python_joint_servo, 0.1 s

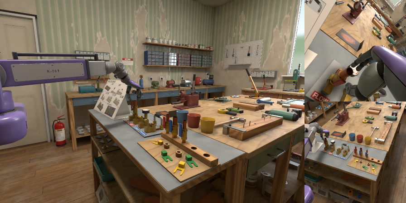R joints -10 94 78 -14 -60 22, 711 93 156, 0 -2 -100, 99 -16 0, 40, tips 15 20 122, 24 75 123, 6 75 123, -8 29 67, -17 31 59. Torso joints 677. Base. Camera 167 -767 323, 62 77 -18, 78 -63 0
arm.servo_j([-0.176, 1.642, 0.078, -0.247, -1.041, 0.391])
arm.gripper.move(0.040)
arm.move_thumb(0.015, 0.020, 0.122)
arm.move_index(0.024, 0.075, 0.123)
arm.move_middle(0.006, 0.075, 0.123)
arm.move_ring(-0.008, 0.029, 0.067)
arm.move_little(-0.017, 0.031, 0.059)
torso.move(0.677)
base.move(0.000, 0.000, 0.000)

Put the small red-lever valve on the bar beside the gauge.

arm.servo_j([-0.080, 1.662, 0.067, -0.197, -1.043, 0.269])
arm.gripper.move(0.047)
arm.move_thumb(0.015, 0.017, 0.122)
arm.move_index(0.024, 0.078, 0.123)
arm.move_middle(0.006, 0.078, 0.123)
arm.move_ring(-0.009, 0.030, 0.073)
arm.move_little(-0.017, 0.032, 0.064)
